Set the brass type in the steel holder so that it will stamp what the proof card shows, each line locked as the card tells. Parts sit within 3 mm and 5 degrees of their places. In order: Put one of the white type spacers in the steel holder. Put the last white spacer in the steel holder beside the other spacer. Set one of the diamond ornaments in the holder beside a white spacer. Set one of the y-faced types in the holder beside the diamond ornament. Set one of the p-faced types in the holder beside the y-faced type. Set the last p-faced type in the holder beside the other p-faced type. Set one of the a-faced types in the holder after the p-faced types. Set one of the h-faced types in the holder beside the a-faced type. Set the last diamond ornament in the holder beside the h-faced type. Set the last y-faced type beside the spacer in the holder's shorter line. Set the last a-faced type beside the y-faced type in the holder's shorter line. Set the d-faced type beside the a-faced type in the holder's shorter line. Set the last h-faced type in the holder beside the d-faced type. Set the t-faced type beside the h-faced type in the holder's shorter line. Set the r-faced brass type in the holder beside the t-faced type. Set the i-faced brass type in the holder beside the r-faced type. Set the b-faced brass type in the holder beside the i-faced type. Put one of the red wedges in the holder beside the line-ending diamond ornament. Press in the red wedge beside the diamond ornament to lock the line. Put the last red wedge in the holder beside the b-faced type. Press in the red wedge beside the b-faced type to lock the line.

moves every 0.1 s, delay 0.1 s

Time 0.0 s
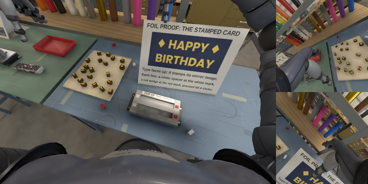C559 R525551377500600500503500600096t515488623i521606624m504606625r487607622l472604602e587537313 L410550344500600500498500400096t515512623i521394624m504394625r487393622l472396602e366549271

hold
Rm500498500
Ri498500500m500481499r500489501l500498501
Ri496500500m500456485r500458494l502476507
Ri495500500m502445462r502437467l506446496
Rm502460456r503450448l507439468
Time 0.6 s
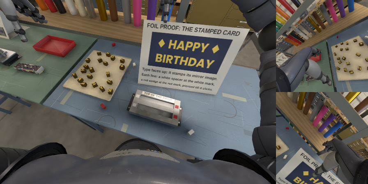C559 R525551377500600500503500600080t515488623i517606624m504561609r488562613l474576609e587537313 L410550344500600500498500400096t515512623i521394624m504394625r487393622l472396602e366549271

Ri498500500l505462455
Rl501489465
Rm500499494l500500486
Rt500501500i500499500m500500495r500501495l500501494
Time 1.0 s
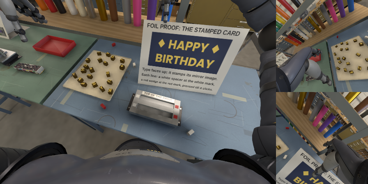C559 R525551377500600500503500600072t515488623i515605624m506543578r490539571l478538563e587537313 L410550344500600500498500400096t515512623i521394624m504394625r487393622l472396602e366549271

R502500498502500500500t500509501i500491501
R506501494504500500500t500513501i500489501
R515503484504498500500t500515501i500485501r500500499
R526506472502494500500t500513500i500486500
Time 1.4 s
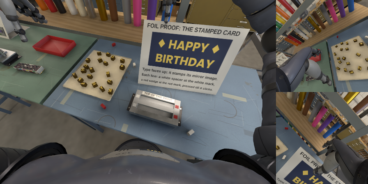C559 R528552374500600505501495600053t515501624i516593625m506544574r490540566l478539560e592538311 L410551344500600500498500400096t515512623i521394624m504394625r487393622l472396602e367550271

R532508459501489500500t500513500i500487500
R532509449500484500500t500514500i500488500
R524510441499477500500t500512500i500489500
R514510437499470500500t500502500i500497500
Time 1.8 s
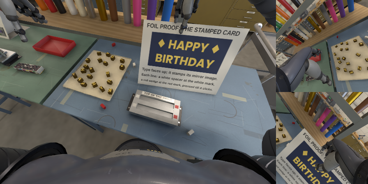C559 R540556354499600506479494597028t515517624i516576625m506544574r490540566l478539560e612545298 L410550344500600500498500400096t515512623i521394624m504394625r487393622l472396602e366550271

R503509439499467500500t501513498i501485498m500500498r500500498l501501498
R495508445499466500500t500502500i500497500m501500500r499500500l501500500
R493506459499471500500t499502500i499499500m500500501r500500501
R494504477499482501500t500508499i500493499m501500500r500500499l500500499
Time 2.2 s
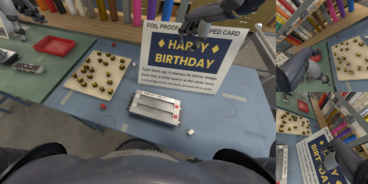C559 R540559331497600505437494578020t515522624i516570625m506543574r490540566l479539560e623550285 L410550344500600500498500400096t515512623i521394624m504394625r487393622l472396602e366550271

R496501490499491501500t499500500i499502500m500500501r501500500l500501500
Rt500498500r500499500
R500499499499499500500t500495501r500500501l500500501
R500500500
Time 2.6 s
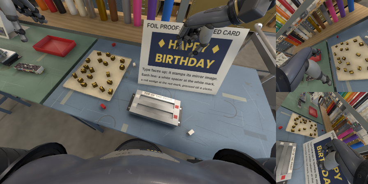C559 R540560328496600504431495573020t515523624i515571625m506543575r490540566l479540559e624551284 L410550344500600500498500400096t515512623i521394624m504394625r487393622l472396602e366550271

hold
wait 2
R500498500 L500498500
R500494500e500494500 L500494500e500494500
R500488500e500488499 L500488500e499488499
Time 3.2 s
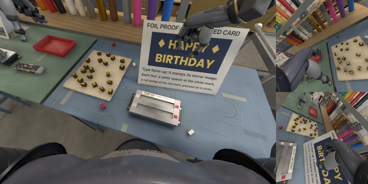C559 R539559328496600504431495573021t515522625i515572625m506543575r490540566l479539560e624550284 L410550344500600500498500400096t515512623i521394624m504394625r487393622l472396602e367549271

R500483499e501482499 L500483499e500482499
R500478499e500480501 L500479499e501481501
R500478500e499481502 L500478500e501482503
R500477500e499480501 L500477500e501480503
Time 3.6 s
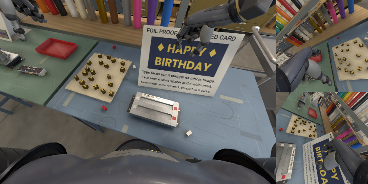C559 R539558328496600504431495573021t515522625i515572625m506543575r490540566l479539560e624549285 L410549344500600500498500400096t515512623i521394624m504394625r487393622l472396602e367548272

R500478500e500479500 L500478500e500479501
R500478500e500478500 L500477500e500478500
R500479499e500479500 L500478499e500478500
R500478500e500478500 L500478500e500478500
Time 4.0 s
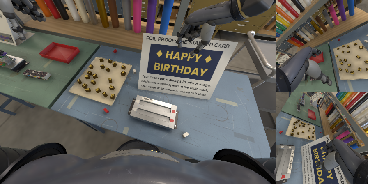C559 R539558328496600504431495573021t515522625i515572625m506543575r490540566l479539560e624549285 L410548344500600500498500400096t515512623i521394624m504394625r487393622l472396602e367548272

R500478500e500478499 L500478500e499478499
R500478500e500478500 L500478500e500478500
R500479500e500479500 L500479500e500479500
R500479500e500479500 L501479500e500479500
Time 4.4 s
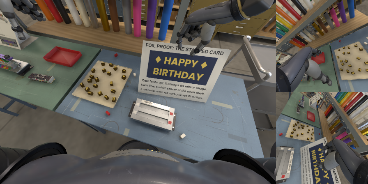C559 R539558328496600504431495573021t515522625i515572625m506543575r490540566l479539560e624549285 L410548344500600500498500400096t515512623i521394624m504394625r487393622l472396602e367548272

R500481500e501480499 L500481500e500480500
R500480500e500480499 L500480500e499480499
R500480500e500480500 L500480500e500479500
R500479499e500479500 L500479499e500479499
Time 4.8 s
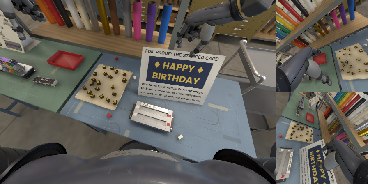C559 R539558329496600504431495573021t515522625i515572625m506543575r490540566l479539560e624549285 L410549344500600500498500400096t515512623i521394624m504394625r487393622l472396602e367548272

R500482499e500482499 L500482499e499481499
R501481500e500482500 L500481500e500481500
R500482500e501481499 L500482500e500481500
R500486500e502482498 L500486500e499481497
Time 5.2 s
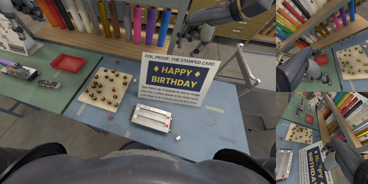C559 R540558328496600504431495573021t515522625i515572625m506543575r490540566l479539560e624549285 L410549344500600500498500400096t515512623i521394624m504394625r487393622l472396602e367548272

R500492500e501489498 L500492500e499488498
Le500495499
hold
hold
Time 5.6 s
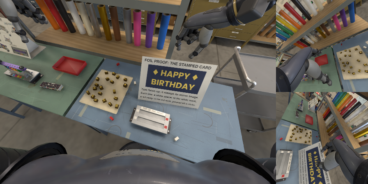C559 R539560328497600504431495572021t515522625i515572625m506543575r490540566l479539560e624551285 L410550344500600500498500400096t515512623i521394624m504394625r487393622l472396602e366549271

hold
hold
R500499499
R499500498499500501500
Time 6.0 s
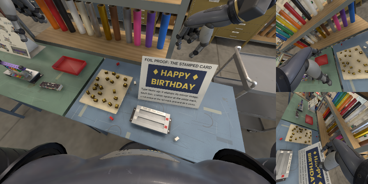C559 R539560328496600504431495573021t515522625i515572625m506543575r490540566l479539560e624551284 L410550344500600500498500400096t515512623i521394624m504394625r487393622l472396602e366549271

R495500496497500504500
R491501494494500507500
R488501491492500510500
R484500487489500513500e502503497
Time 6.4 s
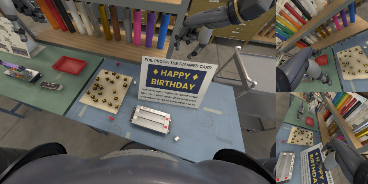C559 R536560326489599498432494573021t515522625i515572625m506543575r490540566l479539560e624553284 L410550344500600500498500400096t515512623i521394624m504394625r487393622l472396602e366549271

R481498484486500516500e504504495
R479495482483501519500
R478491480479502522500
R478486480476502524500e502509495
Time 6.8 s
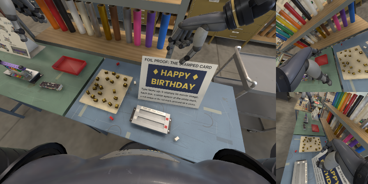C559 R527558318465591476434494575021t515522625i515572625m506543575r490540566l479539560e625555283 L410550344500600500498500400096t515512623i521394624m504394625r487393622l472396602e366549271

R478480481472503526500e503509494
R480474482468505527500e504511493
R484468486464506529500e502512493
R489462494460507530500e502514493
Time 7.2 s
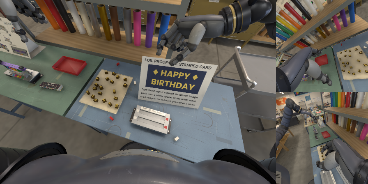C559 R517548309434553447439504579021t515522625i515572625m506543575r490540566l479539560e626560280 L410550344500600500498500400096t515512623i521394624m504394625r487393622l472396602e366549271

R496459503457507530500e504514491
R503459513454508531500e505513489
R511460524450508531500e504513489
R518466534447508531500e503513489
